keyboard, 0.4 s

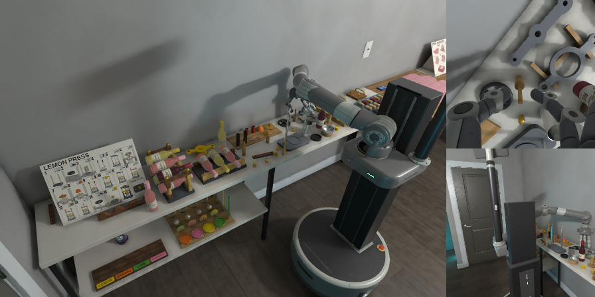R 489 1018 1712, 3 100 -1, 94 -3 -34, 35, tips 0 -30 176, 30 125 157, 0 28 178, -30 122 160. Base. Camera 1906, -1 62 79, 100 1 0

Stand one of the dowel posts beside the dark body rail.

> f38 x1
